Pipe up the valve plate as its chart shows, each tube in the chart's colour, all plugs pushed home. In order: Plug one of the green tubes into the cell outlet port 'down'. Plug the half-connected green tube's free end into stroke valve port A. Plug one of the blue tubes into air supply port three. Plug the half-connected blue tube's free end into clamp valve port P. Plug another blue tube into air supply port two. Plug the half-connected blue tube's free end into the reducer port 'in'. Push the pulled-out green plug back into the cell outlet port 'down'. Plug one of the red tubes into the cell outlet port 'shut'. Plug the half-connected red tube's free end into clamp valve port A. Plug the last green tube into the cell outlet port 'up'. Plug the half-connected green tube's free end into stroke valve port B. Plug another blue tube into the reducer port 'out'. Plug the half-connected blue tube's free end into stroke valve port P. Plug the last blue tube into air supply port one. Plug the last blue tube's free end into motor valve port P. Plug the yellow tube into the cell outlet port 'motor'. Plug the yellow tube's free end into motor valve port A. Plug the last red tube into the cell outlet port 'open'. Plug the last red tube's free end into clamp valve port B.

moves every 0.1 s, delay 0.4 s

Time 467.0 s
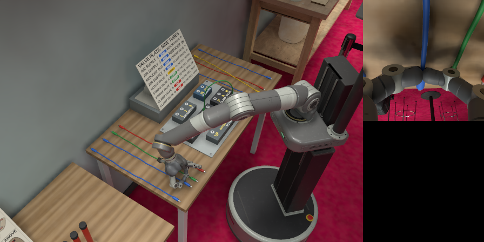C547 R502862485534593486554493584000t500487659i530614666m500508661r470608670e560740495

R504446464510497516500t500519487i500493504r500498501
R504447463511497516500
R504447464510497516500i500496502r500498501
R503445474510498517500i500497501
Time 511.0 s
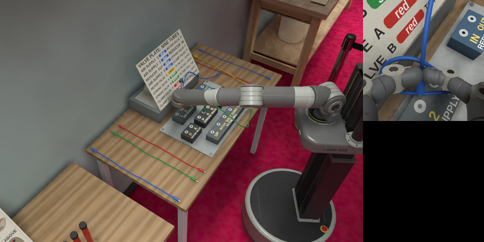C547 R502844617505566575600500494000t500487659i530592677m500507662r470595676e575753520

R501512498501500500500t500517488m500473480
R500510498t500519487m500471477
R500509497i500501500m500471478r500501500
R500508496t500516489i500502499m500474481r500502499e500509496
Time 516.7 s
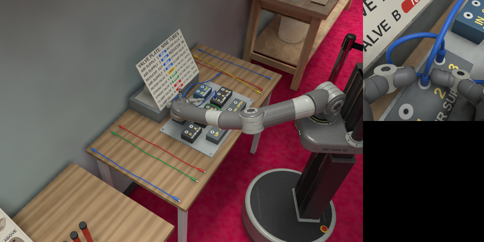C547 R500851607504561579600501495017t500479658i530624657m500519660r470615664e577774504

R478462464494500499500r500502498
R481453470490498499500r500494506
R490444480486494499500r500492508
R503438492484489499500r500492509e514437497
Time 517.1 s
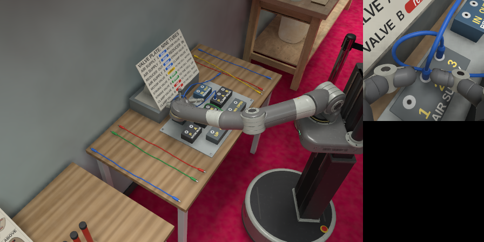C547 R499844600504562579600501495017t500479658i530625657m500519660r470633649e578769500

R513440504484485499500e519442493
R521451511485483498500e521447496
R527461515487484498500e519452503
R534470520488484497500e521448514
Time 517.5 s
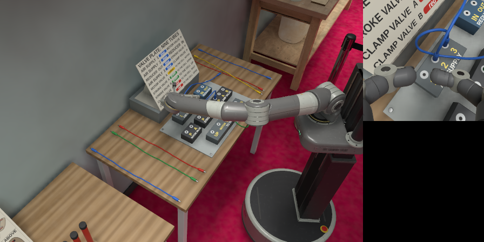C547 R492823588499574567600499502017t500479658i530625657m500519660r470628654e581747500

R540478522488483496500
R546485525488482495500
R551491528488479493500
R553496530488477492500
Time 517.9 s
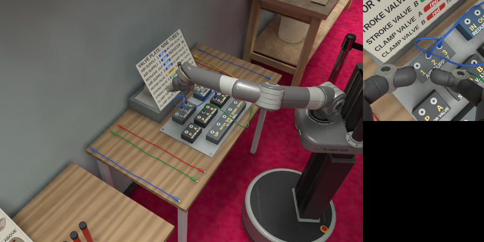C547 R502803593486586549596500527017t500479658i530625657m500519660r470624658e591724502

R554498531488476491500
R553499532490475490500
R550499536491475490500
R546500541492475490500
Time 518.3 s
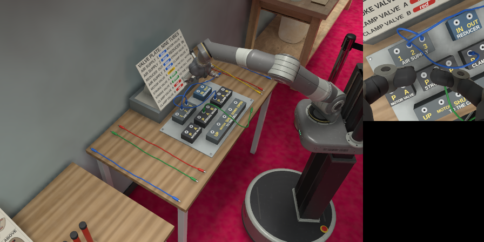C547 R523798604482594527584500555017t500479658i530625657m500519660r470624658e603701521

R540500548494475491500
R533500552496475491500
R526500556497474491500
R520501559498474492500
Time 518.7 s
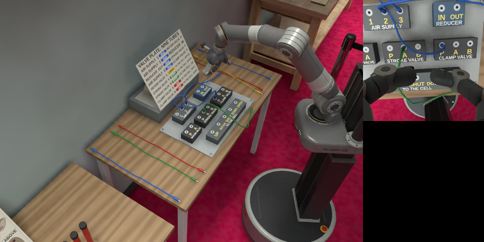C547 R547797618489599508557500582017t500479658i530625657m500519660r470624658e610693542

R515501561499475494500
R512501561500475495500
R511501560501476495500
R510505559501476496500
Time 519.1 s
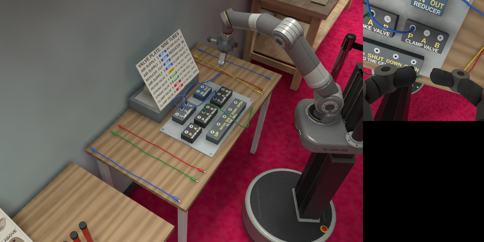C547 R561797642501600500520500598017t500479658i530625657m500519660r470624658e607701563

R509515558502476497500
R509526553502478498500
R507539542502478499500
R505550530502479500500
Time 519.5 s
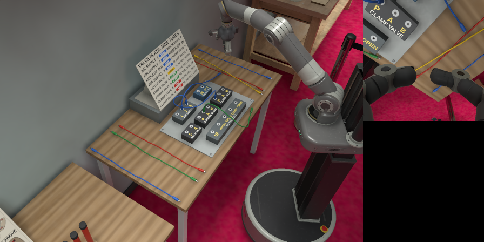C547 R567798669510600501482501598017t500479658i530625657m500519660r470624658e606715585

R502557517502480500500
R500559507502482500500
R498555501501485501500e494514501
R498546499501489501500
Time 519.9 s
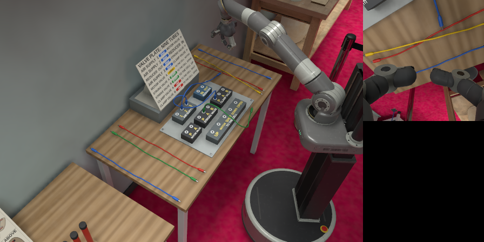C547 R571811690512599505449501586017t500479658i530625657m500519660r470624658e608731600

R499534498
R499523498
R499511499
R499503499
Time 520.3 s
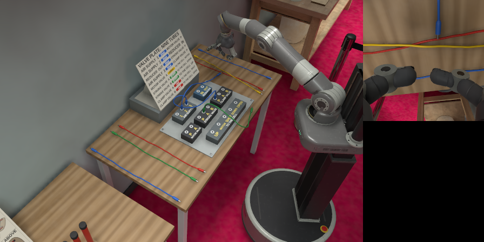C547 R572836694510599508429501571017t500479658i530625657m500519660r470624658e606739603

hold
hold
B502500500
B510500500
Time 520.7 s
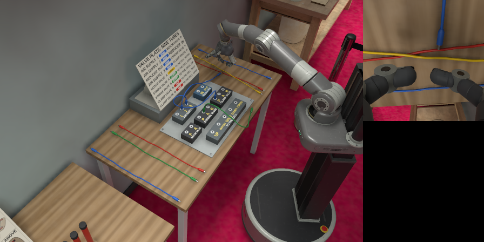C547 R571844693510599509428501569017t500479658i530625657m500519660r470624658e605741604

B523500500
B531500500
B529500501
B516500501
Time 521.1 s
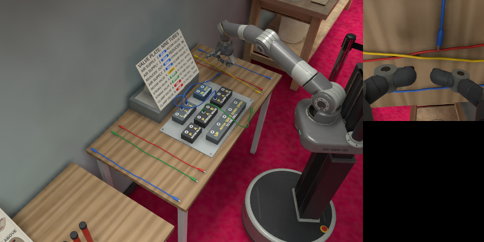C547 R571844693509599510428500569017t500479658i530625657m500519660r470624658e603741604

hold
hold
hold
R498501500500499500500
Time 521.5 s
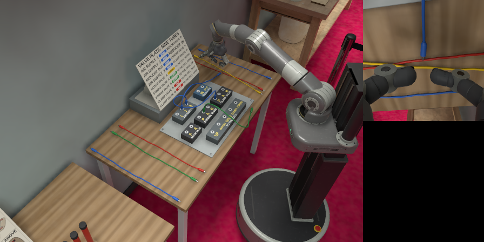C547 R558845694510599509428501569017t500479658i530625657m500519660r470624658e592741604

hold
hold
R501513499504500498500
R502528498508500496500
